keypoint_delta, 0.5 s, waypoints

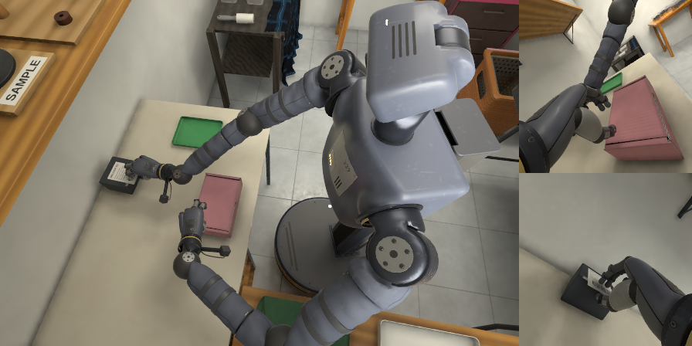R -522 950 457, -69 71 16, -69 -71 17, 18, tips 15 30 125, 24 63 126, 6 63 126, -10 40 66, -21 39 60. L -228 899 275, -5 91 42, 9 42 -90, 36, tips 15 -21 124, 24 -72 125, 7 -73 125, -10 -40 66, -21 -39 60. Base. Camera 1031, -4 90 43, 100 4 0

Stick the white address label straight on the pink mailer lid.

R500495500488487503513513497t500509500i500488500m500489500r500500499l501500499 L500500500501502496500498504t500499501i500499500m500500500r500500500l500500500
